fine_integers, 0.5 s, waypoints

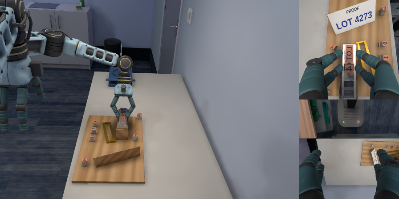R 283 -32 402, 0 0 -100, 0 100 0, 112, tips 19 -66 131, 19 66 131, -19 66 131, -19 -66 131. L 513 367 115, -1 -49 -87, -100 3 0, 26, tips 19 21 131, 19 -21 131, -19 -21 131, -19 21 131. Camera 508 -535 746, 11 85 -52, 99 -8 8
28318,-3220,40190,2,-31395,28,11170,1857,-6584,13116,1857,6568,13122,-1857,6569,13122,-1857,-6568,13122,51302,36691,11492,19088,-19619,4970,2589,1857,2119,13115,1857,-2090,13133,-1857,-2055,13065,-1857,2065,13071

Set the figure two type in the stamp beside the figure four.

28311,-3231,40192,-3,-31400,24,11170,1857,-6583,13117,1857,6567,13123,-1857,6567,13123,-1857,-6567,13123,53974,39595,14188,22076,-16870,5738,2919,1857,2268,13113,1857,-2278,13129,-1857,-2276,13096,-1857,2291,13068
